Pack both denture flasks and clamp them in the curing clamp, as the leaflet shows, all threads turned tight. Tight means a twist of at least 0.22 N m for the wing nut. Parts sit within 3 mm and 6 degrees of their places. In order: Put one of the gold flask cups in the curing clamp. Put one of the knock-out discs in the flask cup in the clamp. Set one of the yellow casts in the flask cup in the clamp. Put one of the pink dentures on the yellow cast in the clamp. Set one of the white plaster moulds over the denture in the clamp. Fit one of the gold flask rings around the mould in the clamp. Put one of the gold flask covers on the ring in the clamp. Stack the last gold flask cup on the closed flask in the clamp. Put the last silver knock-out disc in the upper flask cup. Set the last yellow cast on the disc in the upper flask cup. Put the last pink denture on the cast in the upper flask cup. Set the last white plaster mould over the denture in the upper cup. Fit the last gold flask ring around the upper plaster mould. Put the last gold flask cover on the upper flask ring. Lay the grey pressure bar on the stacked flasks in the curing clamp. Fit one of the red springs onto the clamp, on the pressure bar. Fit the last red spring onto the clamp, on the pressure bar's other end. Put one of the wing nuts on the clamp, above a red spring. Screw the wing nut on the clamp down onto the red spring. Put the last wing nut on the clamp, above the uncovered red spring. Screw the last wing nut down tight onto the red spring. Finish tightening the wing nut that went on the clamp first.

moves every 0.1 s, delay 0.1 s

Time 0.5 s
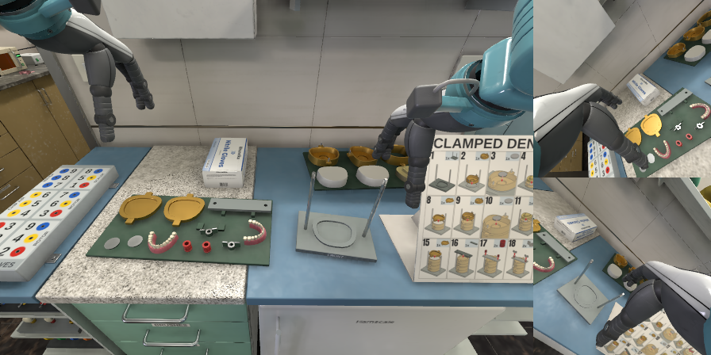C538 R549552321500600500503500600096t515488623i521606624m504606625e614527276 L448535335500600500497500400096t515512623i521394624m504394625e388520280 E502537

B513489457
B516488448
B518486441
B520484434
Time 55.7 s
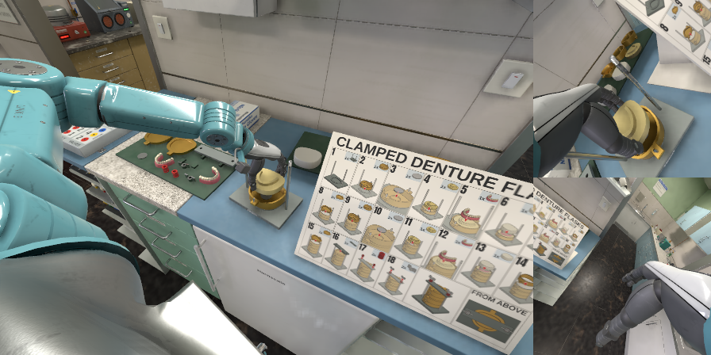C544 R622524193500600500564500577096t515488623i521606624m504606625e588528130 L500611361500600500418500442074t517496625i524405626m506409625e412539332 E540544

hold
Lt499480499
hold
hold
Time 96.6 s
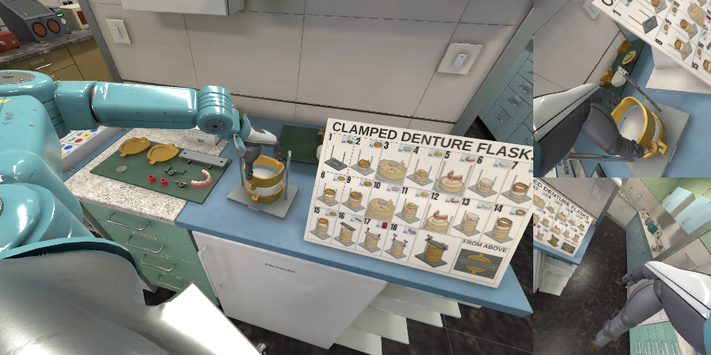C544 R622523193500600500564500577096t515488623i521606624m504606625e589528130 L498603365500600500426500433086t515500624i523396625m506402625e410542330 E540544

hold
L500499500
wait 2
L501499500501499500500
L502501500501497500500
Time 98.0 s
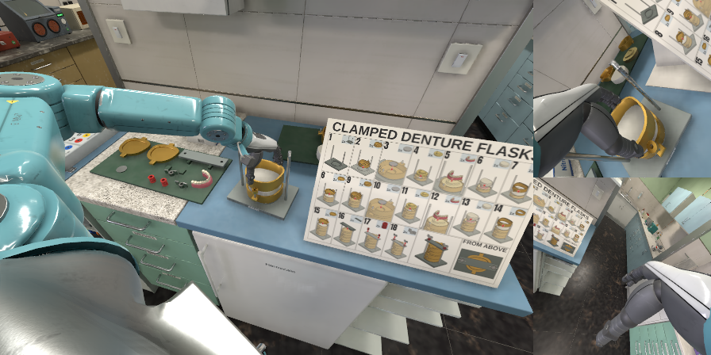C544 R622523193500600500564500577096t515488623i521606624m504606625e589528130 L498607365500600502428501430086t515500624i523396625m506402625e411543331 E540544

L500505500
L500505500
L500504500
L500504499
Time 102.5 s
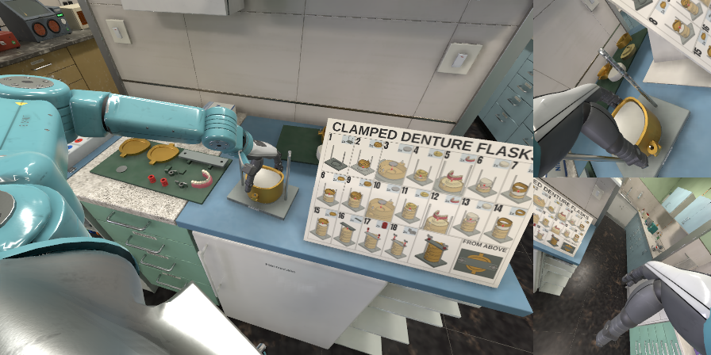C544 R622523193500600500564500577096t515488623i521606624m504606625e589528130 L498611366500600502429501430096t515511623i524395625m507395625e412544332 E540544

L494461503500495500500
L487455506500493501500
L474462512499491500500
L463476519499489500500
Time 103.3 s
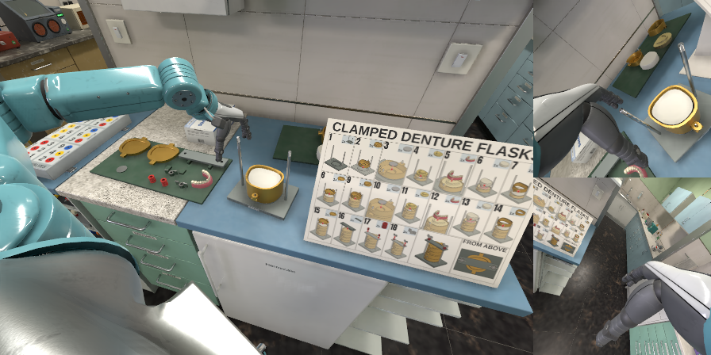C544 R622523193500600500564500577096t515488623i521606624m504606625e589528130 L478592376500600501445501416096t515512623i524395625m507395625e400541322 E540544

L453516523500487501500
L453516523500487500500
L453515523500487500500e492503490
L453515524500487500500e494504492
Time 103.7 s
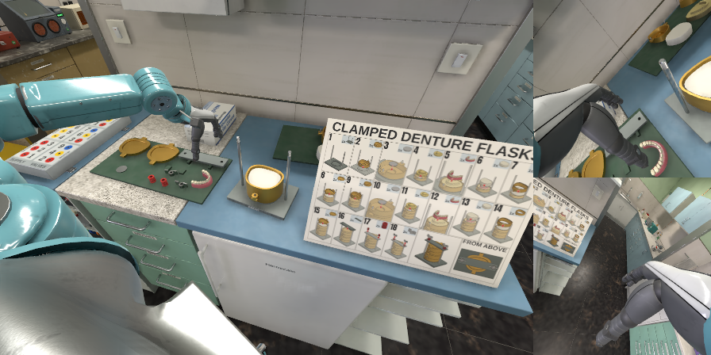C544 R622523193500600500564500577096t515488623i521606624m504606625e589528130 L458599385500600500462500407096t515511623i524395625m507395625e394541315 E540544

Re499499499 L454514524500488500500
L454514523500488500500e497500497
L453515523501488500500e500501501
L453516523500488500500e502502504
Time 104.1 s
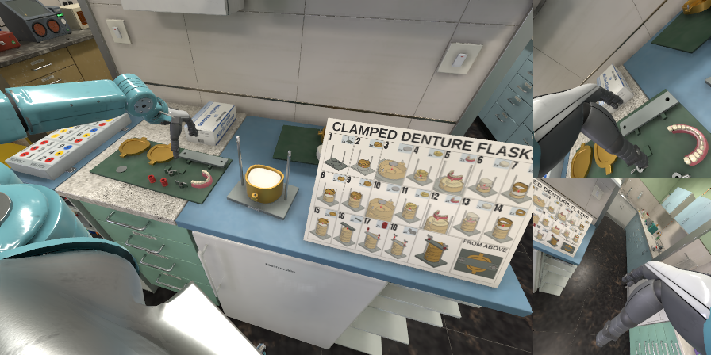C544 R622523193500600500564500577096t515488623i521606624m504606625e589528130 L438604395500600500480500402096t515511623i524395625m507395625e393541313 E540544

L454515523500489501500e505501506
L455516522500490501500e508502509
L458517521501491500500
L464517518501492500500
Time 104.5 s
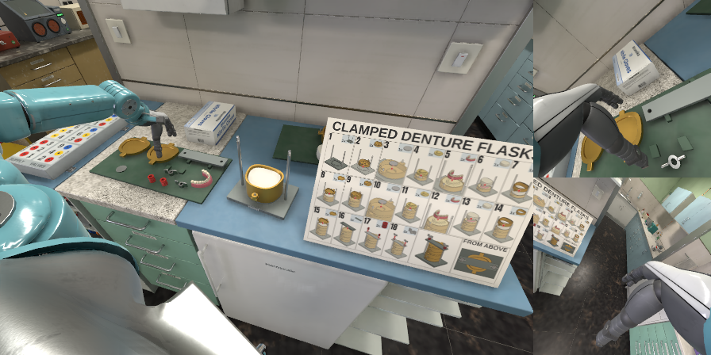C544 R622523193500600500564500577096t515488623i521606624m504606625e589528130 L417612406500600499498499400096t515511623i524395625m507395625e394542316 E540544

L477516512
L489513506500497501500
L496507502
hold
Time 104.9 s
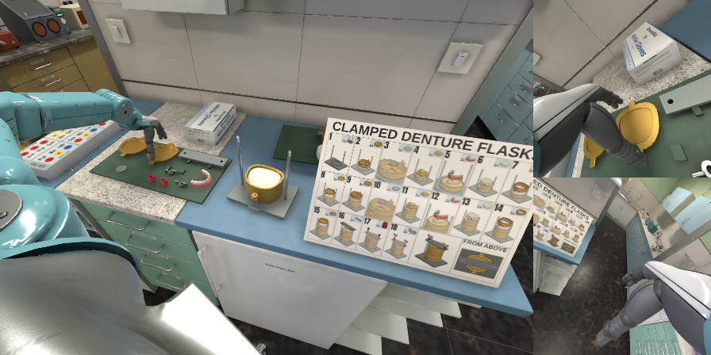C544 R622523193500600500564500577096t515488623i521606624m504606625e589528130 L408618411500600499504499400096t515511623i524395625m507395625e398543320 E540544

L500500500
hold
hold
L500500500
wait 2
L500502500
L500509501500500499500
L500516501
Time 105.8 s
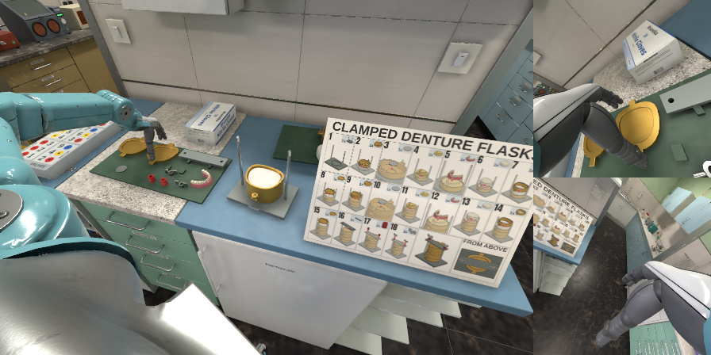C544 R622523193500600500564500577096t515488623i521606624m504606625e589528130 L408619411499600500504500400096t515511623i524395625m507395625e398543320 E540544

L500518501
L500515500
L500508500
hold
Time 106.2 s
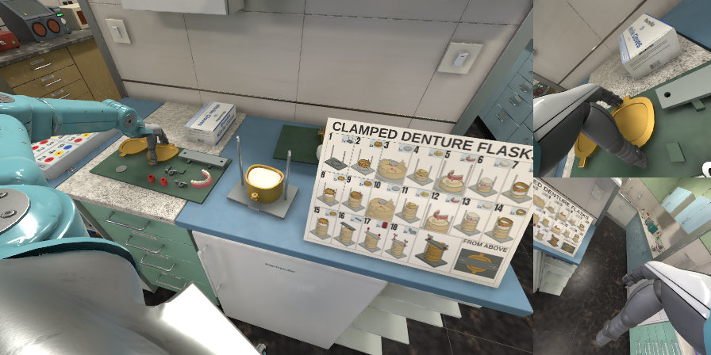C544 R622523193500600500564500577096t515488623i521606624m504606625e589528130 L408625411500600500504500400096t515511623i524395625m507395625e401545323 E540544

hold
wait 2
L500501500500500500500m499500500
L500502500
hold
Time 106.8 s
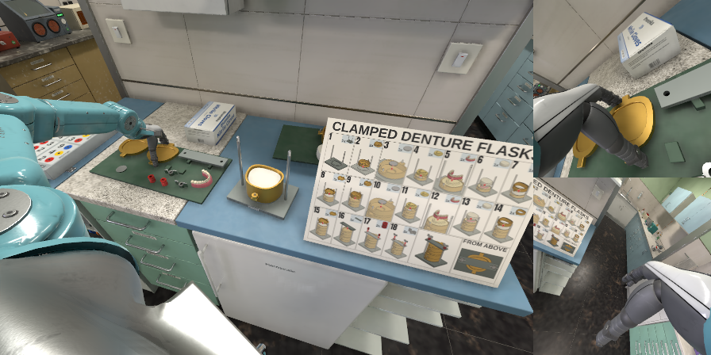C544 R622523193500600500564500577096t515488623i521606624m504606625e589528130 L408626411500600500504500400096t515511623i524395625m507395625e401545323 E540544

hold
Lt500492501i500504501m500503500
Lt500490501i500506501m500506500
Lt500491501i500506500
Lt499493501i500505500m500506501
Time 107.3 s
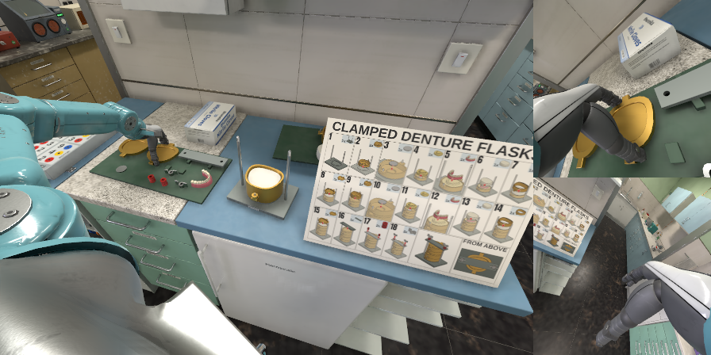C544 R622523193500600500564500577096t515488623i521606624m504606625e589528130 L408626411500600501504501400091t516504624i523400626m506397625e401545323 E540544

Lt499496501i501500500m500502501
Lt500485501i500505501m500508501
Lt501473500i499511502m500514501
Lt502465498i499517502m500520500
Lt502467498
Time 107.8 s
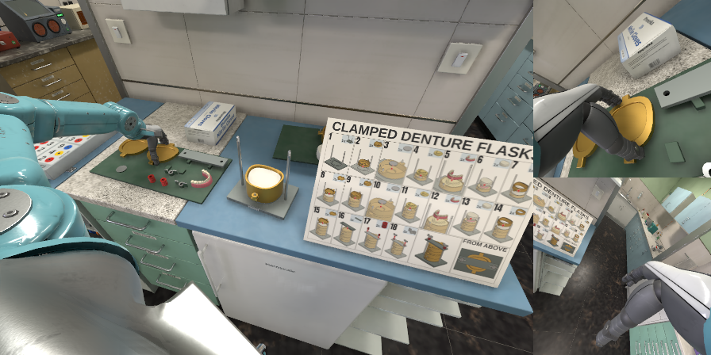C544 R622523193500600500564500577096t515488623i521606624m504606625e589528130 L408626411500600501504501400087t515501624i524401625m507397625e401545323 E540544

Li499518502m499521500
hold
hold
L500496500
L500489499
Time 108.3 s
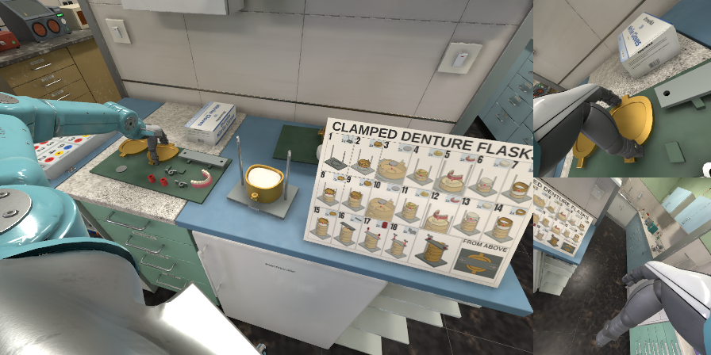C544 R622523193500600500564500577096t515488623i521606624m504606625e589528130 L408626411500600500504500400086t516500624i523401625m507397625e401545323 E540544

L502478500
L507467499
L519460496
L531461494
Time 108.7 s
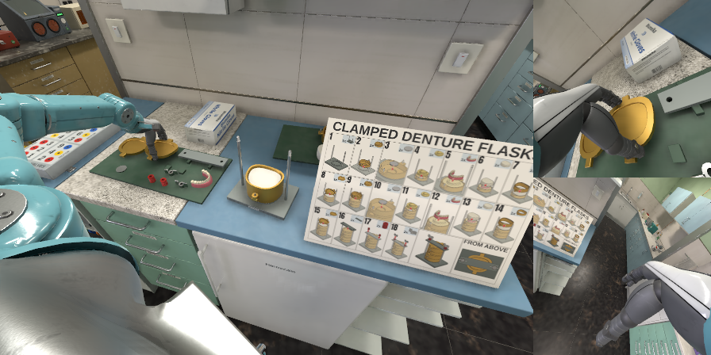C544 R622523193500600500564500577096t515488623i521606624m504606625e589528130 L409619411500600500504500400086t516500624i523402625m506398625e399543320 E540544

L543470492
L550480489
L555487488
L556492488
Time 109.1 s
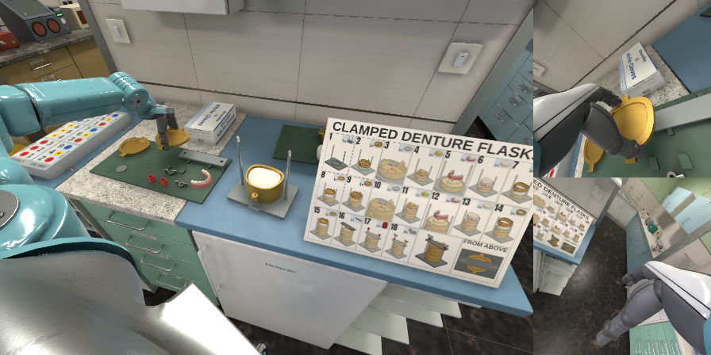C544 R622523193500600500564500577096t515488623i521606624m504606625e589528130 L425607407500600500505500400086t516501624i523402625m506398625e397542318 E540544

L556494488
L556495488
L556495488e518500518
L555495487e522497521
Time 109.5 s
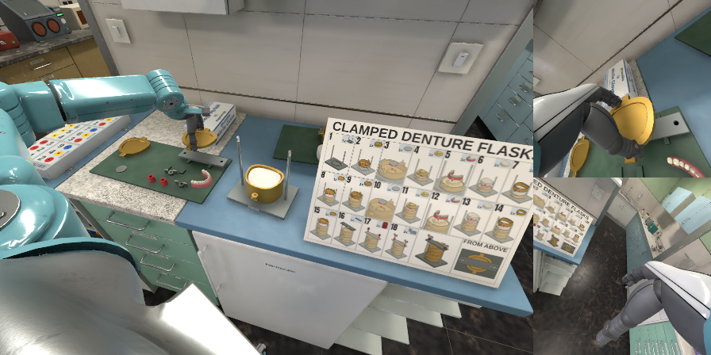C544 R622523193500600500564500577096t515488623i521606624m504606625e589528130 L449604402500600500505500400086t516501624i523402625m506398625e402542323 E540544

L555494488t500466498i500517502m499519500e526496521
L555494488
L555495487
L555494486
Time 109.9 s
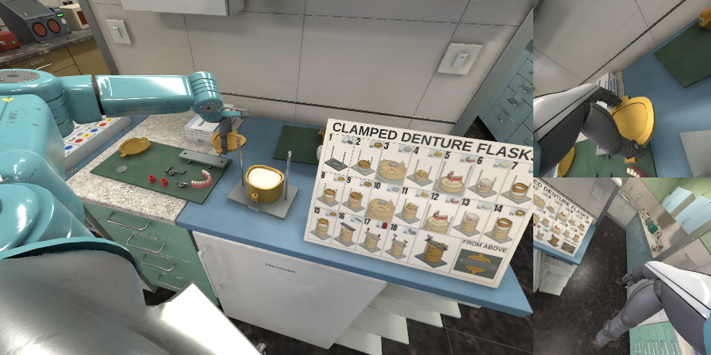C544 R622523193500600500564500577096t515488623i521606624m504606625e589528130 L472604397500600500505500400086t516500624i523402626m506398625e413542332 E540544

L553494482500501500500
L549494476500502499500e531497514
L536495464500505499500e517496507
L521496455500506500500e503499501
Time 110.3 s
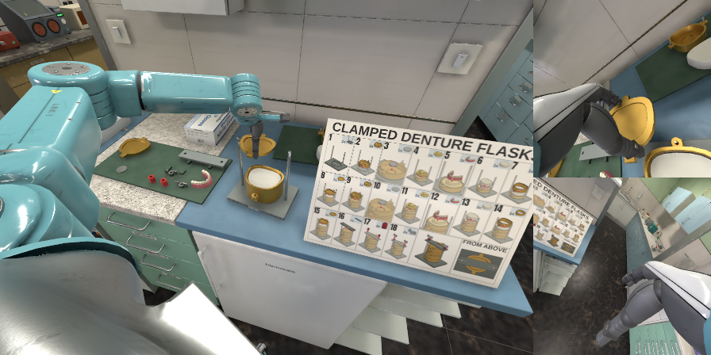C544 R622523193500600500564500577096t515488623i521606624m504606625e589528130 L492602391500600500504500400086t516500624i523402626m506398625e427542339 E540544

L504499452500507500500e491500496
L493502456500506500500e483502493
L491506468499504500500e486502494
L495507482499502500500e493502497
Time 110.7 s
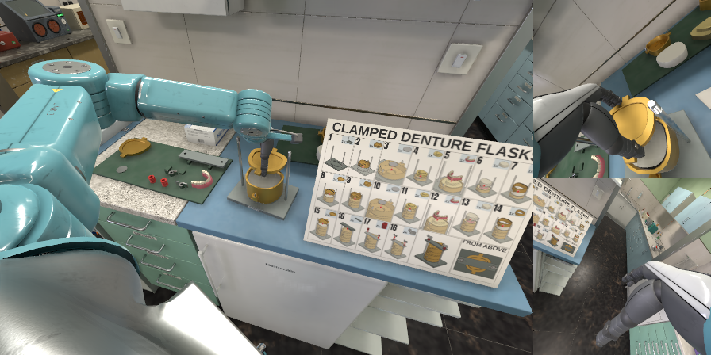C544 R622523193500600500564500577096t515488623i521606624m504606625e589528130 L498602371500600501494501400086t516501624i523402626m506398625e425542339 E540544

L498505493e498501499
hold
hold
hold
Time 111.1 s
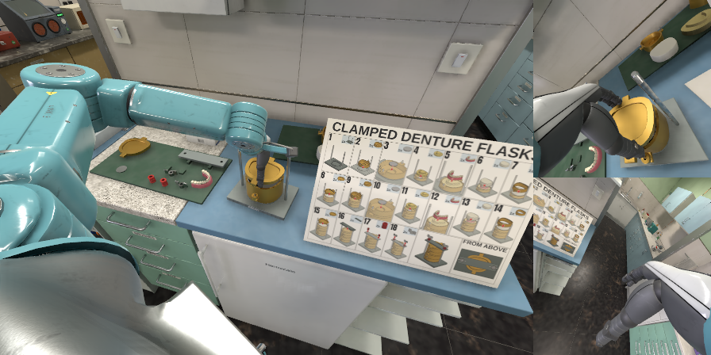C544 R622523193500600500564500577096t515488623i521606624m504606625e589528130 L497605366500600500493500400086t516501624i523402626m506398625e423542338 E540544

hold
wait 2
L499498500501500498500
L499498500501500495500
L499499500501500495500
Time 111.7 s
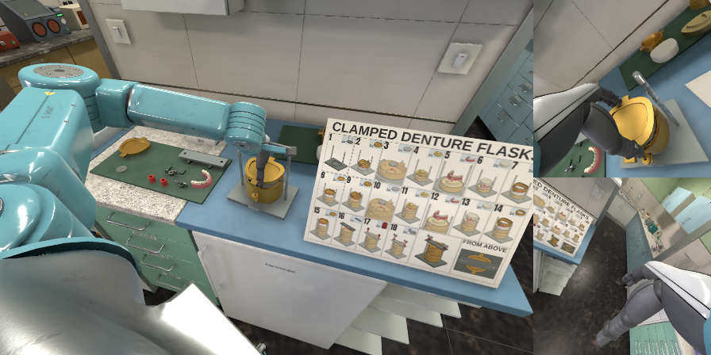C544 R622523193500600500564500577096t515488623i521606624m504606625e589528130 L497605366502600500493501400086t516501624i523402626m506398625e422542338 E540544

L499500500
L499502500
L500503500
L500503500
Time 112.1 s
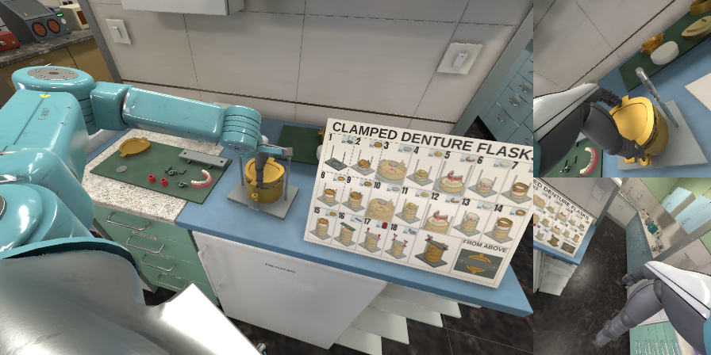C544 R622523193500600500564500577096t515488623i521606624m504606625e589528130 L497606366505600501493501400086t516501624i523402626m506398625e420543337 E540544

L500503499
L500504499
L500504500
L500504500
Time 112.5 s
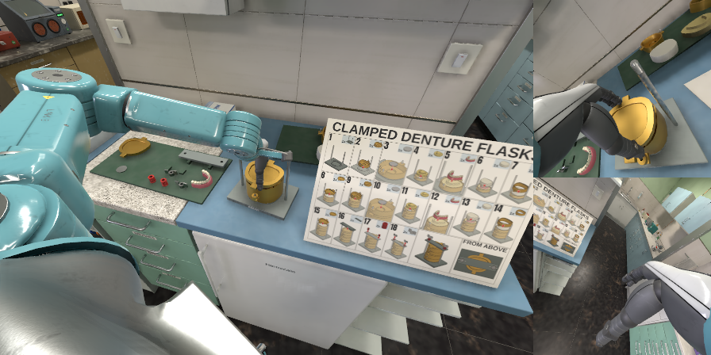C544 R622523193500600500564500577096t515488623i521606624m504606625e589528130 L497609366505600501493501400086t516501624i523402626m506398625e421544337 E540544

L500503500
L500502500
L500503500
hold
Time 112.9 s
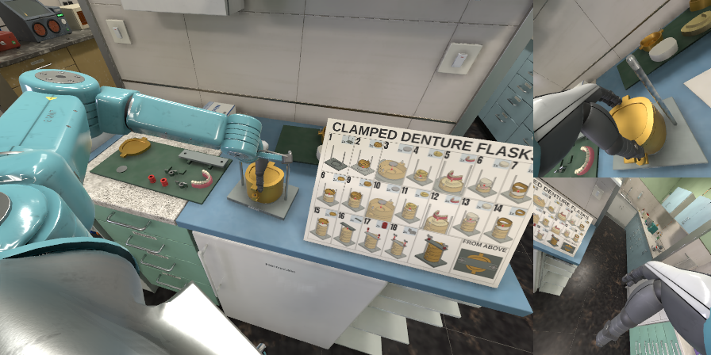C544 R622523193500600500564500577096t515488623i521606624m504606625e589528130 L497610366505600501493501400086t515501624i523402626m506398625e421544337 E540544

L500498500
hold
hold
hold
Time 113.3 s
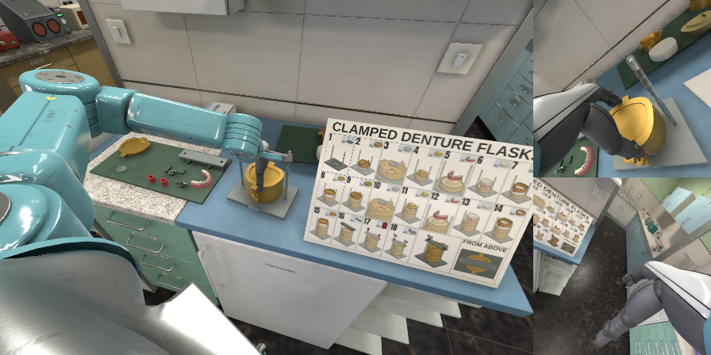C544 R622523193500600500564500577096t515488623i521606624m504606625e589528130 L497610366505600501493501400086t515501624i523402626m506398625e421544337 E540544

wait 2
L500501500t500471499i500514502m500516500
Lt500488501i500506501m500507501
Lt500501500i500499500m500499500
Lt500501500i500499500
L499500499t500501500i500498500m500498500
L499500499t500501500m500498500
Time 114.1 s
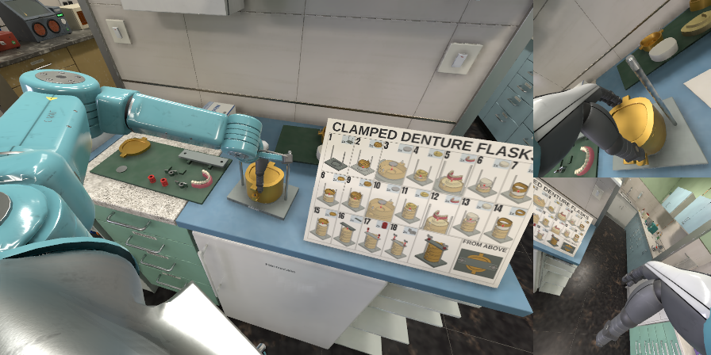C544 R622523193500600500564500577096t515488623i521606624m504606625e589528130 L497610366505600501493501400090t515504624i523400625m506396625e421544337 E540544

Lt500504500i500499500m500497500
Lt500507499i500498500
Li500495499m500499500
Lt500502500i500497499m500501500
L500499500i500501500m500502500
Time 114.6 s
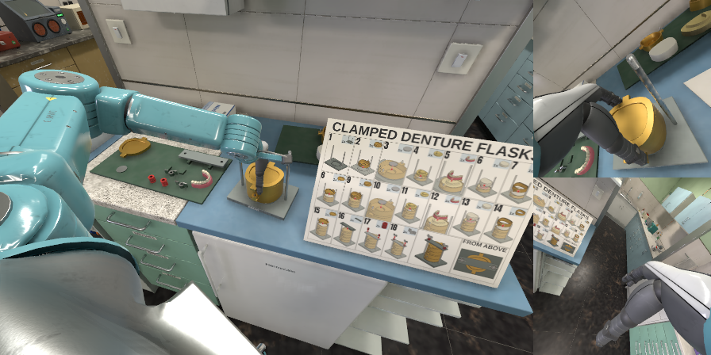C544 R622523193500600500564500577096t515488623i521606624m504606625e589528130 L497610366505600501493501400096t515510623i523396625m507393625e421544337 E540544

L500490500m500503500
L500477500500501500500
L497463503500505500500
L492453508500510500500
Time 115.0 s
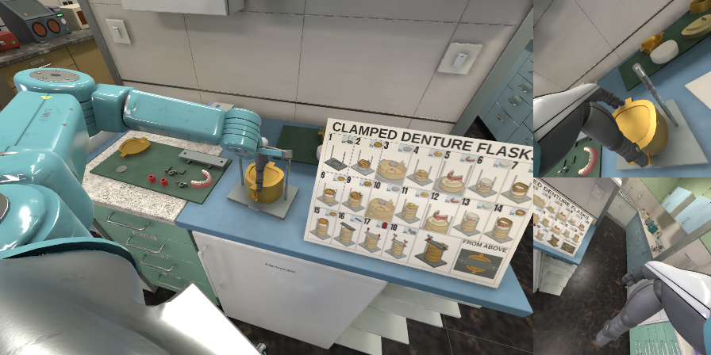C544 R622523193500600500564500577096t515488623i521606624m504606625e589528130 L497605366505600501492502400096t515510624i523401626m507396625e420543336 E540544

L482460517500512500500
L474476526500512500500
L476493524500510500500
L484504516500506500500
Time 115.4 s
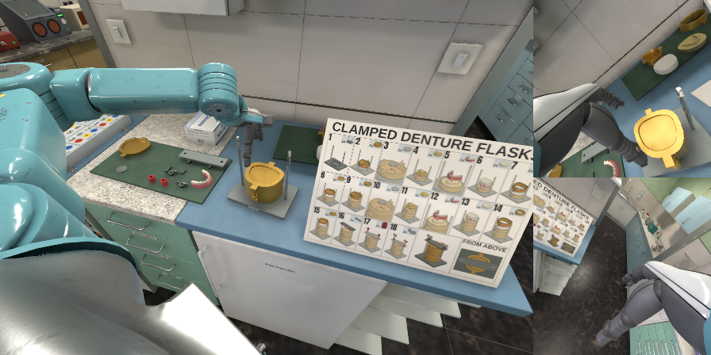C544 R622523193500600500564500577096t515488623i521606624m504606625e589528130 L490590373505600500477501403096t515510624i523401626m507396625e410540331 E540544

L493507507500503500500
L498503503
hold
L500500500
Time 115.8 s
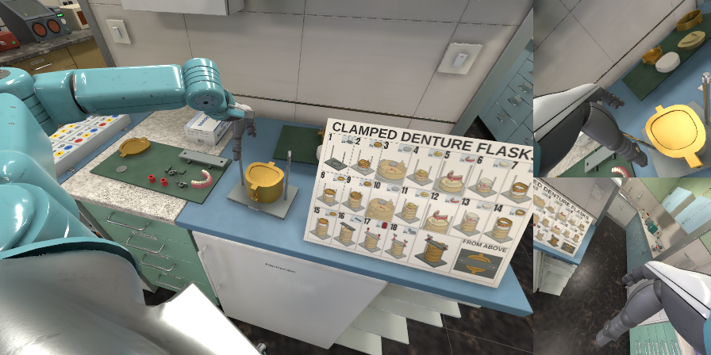C544 R622523193500600500564500577096t515488623i521606624m504606625e589528130 L486591377506600500471501404096t515510624i523401626m507396625e407541328 E540544

hold
B504500494
B514499480
B525499464
B534498450
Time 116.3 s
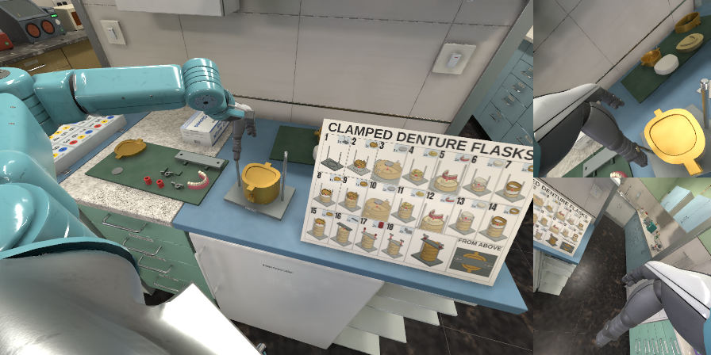C544 R622523193500600500564500577096t515488623i521606624m504606625e590528131 L486591378506600500471502404096t515510624i523401626m507396625e408541329 E540544

B541497440
B545496434
B547496432
B545496434
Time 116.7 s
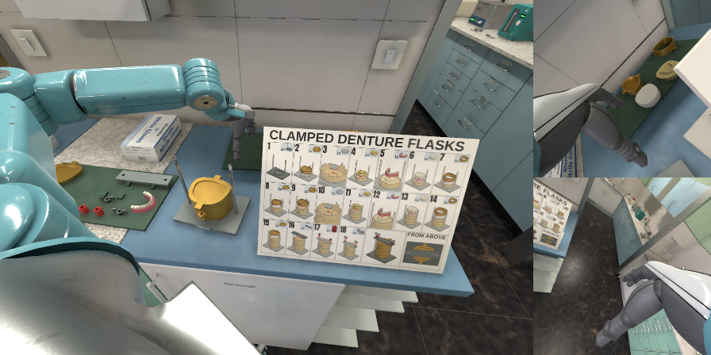C544 R622523193500600500564500577096t515488623i521606624m504606625e589528130 L486591377506600500471501404096t515510624i523401626m507396625e407541328 E540544

B540496441
B532497452
B523498466
B512499482
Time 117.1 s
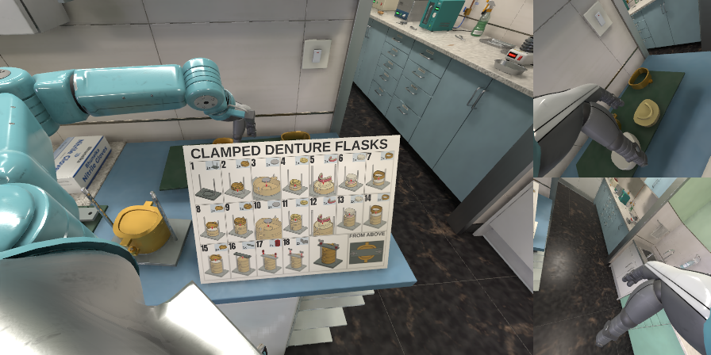C545 R622523193500600500564500577096t515488623i521606624m504606625e588528130 L486591377505600500471501404096t515510624i523401626m507396625e406541328 E540544

hold
hold
hold
hold
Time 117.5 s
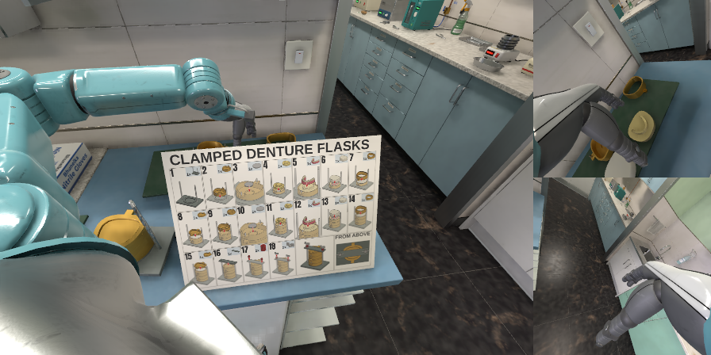C544 R622523193500600500564500577096t515488623i521606624m504606625e589528130 L486591377506600500471501404096t515510624i523401626m507396625e407541328 E540544

hold
hold
hold
hold
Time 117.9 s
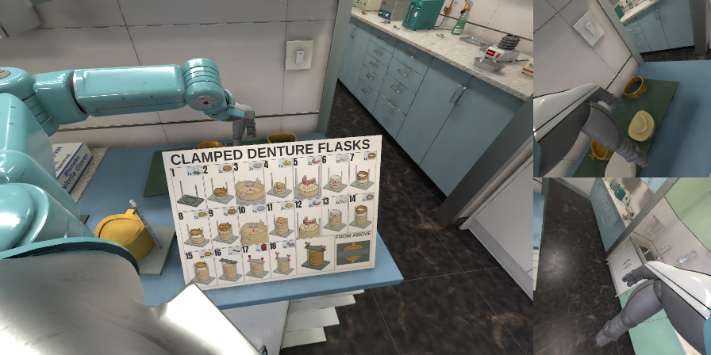C544 R622523193500600500564500577096t515488623i521606624m504606625e589528130 L486591377506600500471502404096t515510624i523401626m507396625e407541328 E540544

hold
L489505511500505500500t500502499i501494498m500498500
L478511522500511501500t500503499i501493498m500497500
L470514530500515501500
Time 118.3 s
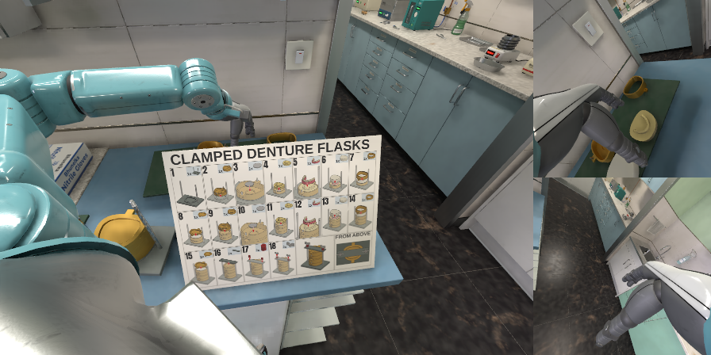C544 R622523193500600500564500577096t515488623i521606624m504606625e588528130 L483593380505600500466501406096t515510623i523400626m507395625e406541327 E540544

L469515532500518501500
L469515532501519502500
L470515531502520502500
L470515530501520502500
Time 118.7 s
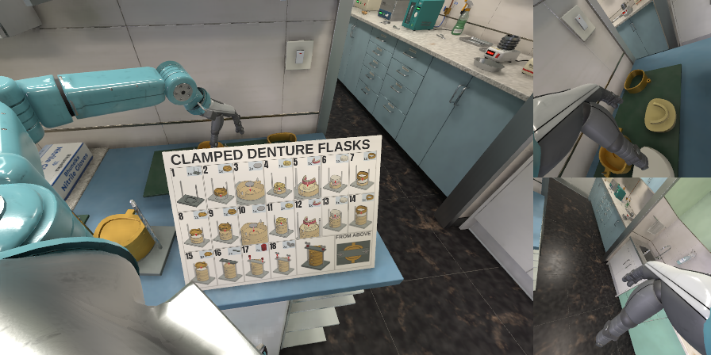C544 R622523193500600500564500577096t515488623i521606624m504606625e589528130 L470599393503600499443500418096t515513623i524395624m507394625e403542325 E540544

L470516531501520501500
L470517530501519501500
L472518528502517501500
L480517520502512501500
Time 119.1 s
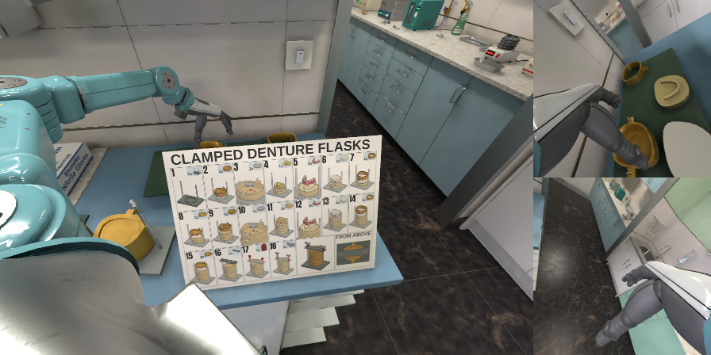C544 R622523193500600500564500577096t515488623i521606624m504606625e589528130 L457606406501600499423500437096t515513623i524394624m507393625e407543329 E540544

L489515511501506501500
L496509505501503501500
hold
hold
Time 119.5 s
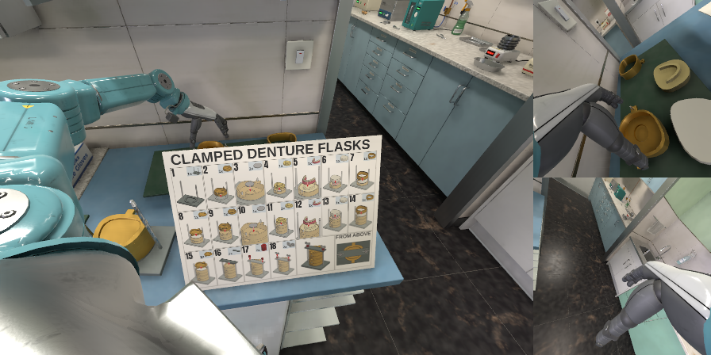C544 R622523193500600500564500577096t515488623i521606624m504606625e589528130 L453611411500600500417500444096t515513623i524394624m507393625e414546333 E540544

hold
hold
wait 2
L500508500499500500500
L500515499
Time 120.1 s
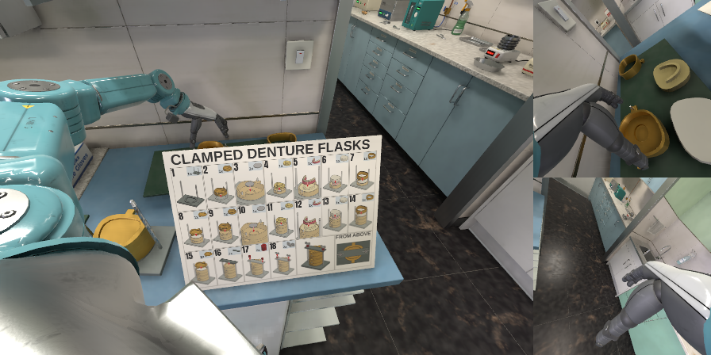C544 R622523193500600500564500577096t515488623i521606624m504606625e589528130 L453611411500600501417500444096t515513623i524394624m507393625e414546333 E540544

L500520499499501500500
L500520500
L500517500
L500512500
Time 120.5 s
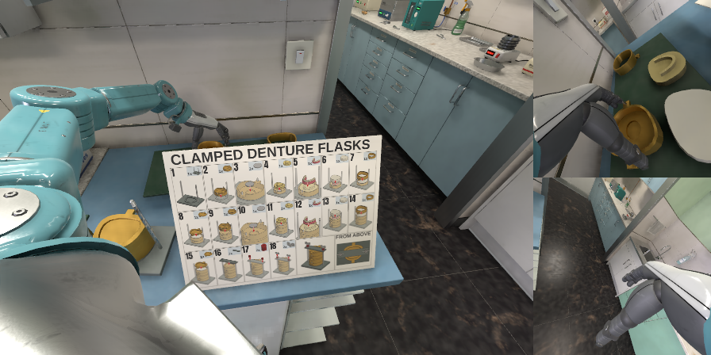C544 R622523193500600500564500577096t515488623i521606624m504606625e589528130 L453619410500600499417500445096t515513623i524394624m507393625e416549334 E540544

L499508500
hold
Li499504501
hold
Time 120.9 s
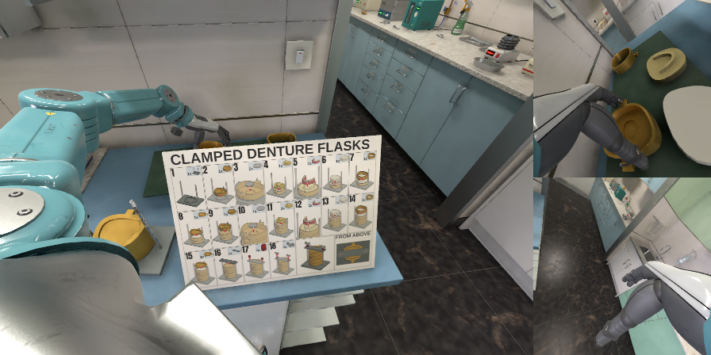C544 R622523193500600500564500577096t515488623i521606624m504606625e589528130 L453621411501600499417500445096t515513623i524391623m507393625e417550335 E540544

Li499505502
L498501499500500501500e499496499
L497501499501500501500i499506502e498495500
L497502499i499507502
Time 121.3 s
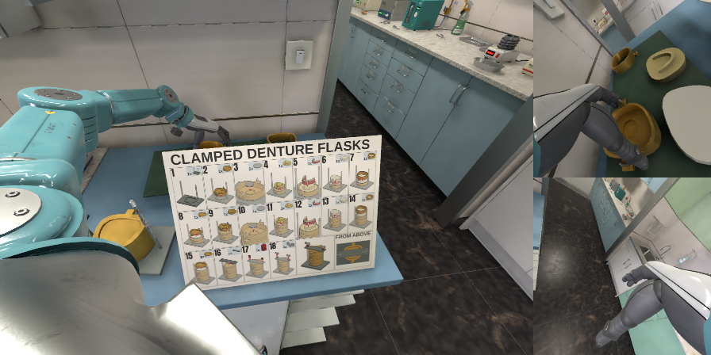C544 R622523193500600500564500577096t515488623i521606624m504606625e589528130 L453622410500600500417500445096t515513623i524391623m507393625e417550335 E540544

L498502499i499507502
Li499507502
hold
Li499508503
Lt501499500
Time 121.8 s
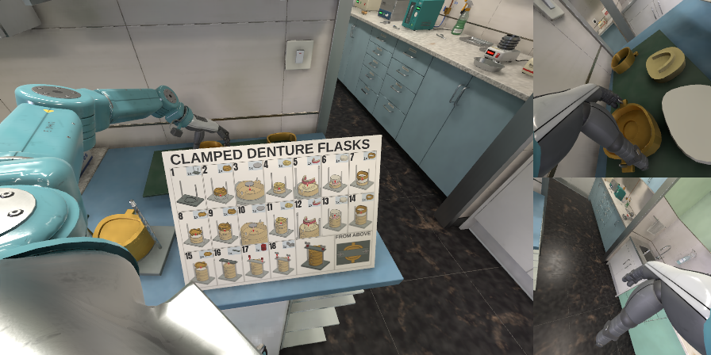C544 R622523193500600500564500577096t515488623i521606624m504606625e589528130 L453622410500600500417500445096t515513623i524393623m507393625e417549334 E540544

Li500508503
Lt500494502i500505502m500504500
L497502499i500502501m500506500
hold
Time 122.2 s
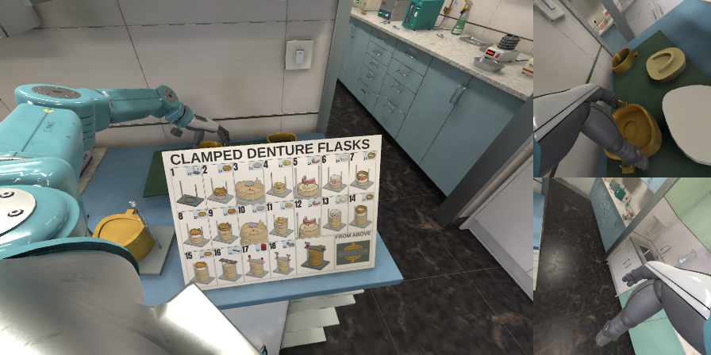C544 R622523193500600500564500577096t515488623i521606624m504606625e589528130 L453621410500600501417501445096t515513623i524393624m507396625e417549334 E540544

Lt501500500i500502501m500506500
Lt500501500m500506500
Lm500506500
Lm500506500
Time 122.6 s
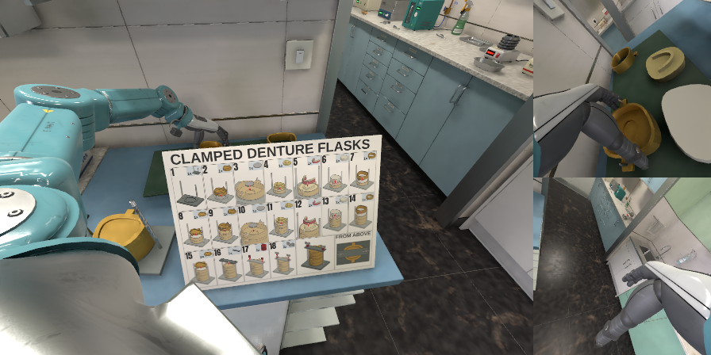C544 R622523193500600500564500577096t515488623i521606624m504606625e589528130 L453621410500600500417500445096t515513623i524391623m506403625e416549334 E540544

Lm500506500
Lt500492502i499506502m500503500
Lt501479504i499512504m500508500
Lt501468505i499518505m500514500
Lt501467504i499520505m500516499
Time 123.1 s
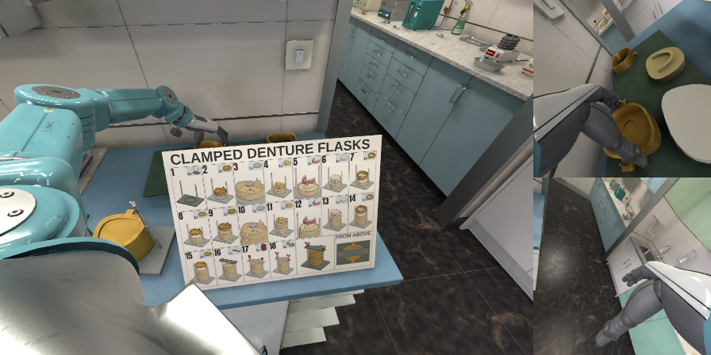C544 R622523193500600500564500577096t515488623i521606624m504606625e589528130 L453621410500600500417500445096t515510624i524391623m507406625e417549334 E540544

hold
hold
L500500500500500500500
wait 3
Lt501481503i499511503m500509499
Lt500497501i500502501m500502500
Lt500501500i500499500m500499500
Lt500501500i500499500m500499500
Lt500501500i500499500m500498500
